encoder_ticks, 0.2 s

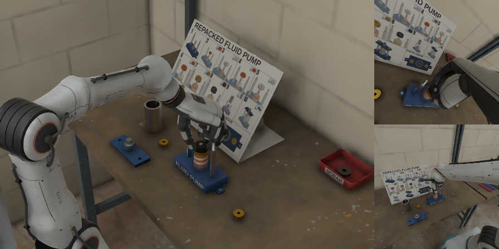R joints -27 -14 123 -49 55 47, 511 144 116, 1 0 -100, 96 -27 1, 24, tips 18 42 176, 34 86 177, 9 88 177, -14 60 80, -31 59 73. Torso joints 369. Base. Camera -153 -884 1104, 41 68 -60, 86 -52 0
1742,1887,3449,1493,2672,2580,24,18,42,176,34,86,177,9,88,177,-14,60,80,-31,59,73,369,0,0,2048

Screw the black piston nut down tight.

1741,1890,3445,1490,2679,2579,9,24,58,171,32,79,175,8,80,174,-14,61,80,-30,59,73,369,0,0,2048
